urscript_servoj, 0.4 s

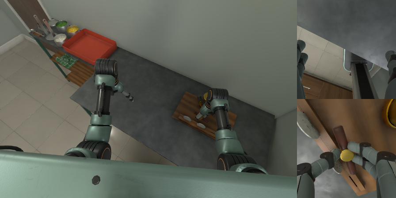R joints 13 5 72 5 -86 50, 485 -282 72, 0 -1 -100, 62 -79 0, 12, tips 0 -17 144, 12 10 145, -12 15 146. L joints 13 -8 98 -8 -112 89, 479 195 218, 0 0 -100, 0 -100 0, 126, tips 0 75 145, 12 -74 147, -12 -74 147. Torso joints 877. Base. Camera 120 5 862, 50 4 -86, 8 -100 0
servoj([0.2268, 0.0951, 1.2644, 0.0869, -1.4930, 0.8751]) # right
rq_move(231) # right
set_thumb([0.000, -0.017, 0.144]) # right
set_index([0.012, 0.010, 0.145]) # right
set_middle([-0.012, 0.015, 0.146]) # right
servoj([0.2344, -0.1398, 1.7159, -0.1463, -1.9486, 1.5495]) # left
rq_move(0) # left
set_thumb([0.000, 0.075, 0.145]) # left
set_index([0.012, -0.074, 0.147]) # left
set_middle([-0.012, -0.074, 0.147]) # left
set_torso([0.877])
set_base([0.000, 0.000, 0.0000])

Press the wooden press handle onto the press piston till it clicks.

servoj([0.3037, 0.1194, 1.4117, 0.0852, -1.7084, 1.0759]) # right
rq_move(255) # right
set_thumb([0.000, 0.009, 0.131]) # right
set_index([0.012, -0.010, 0.136]) # right
set_middle([-0.012, -0.007, 0.135]) # right
set_base([0.000, 0.000, 0.0002])
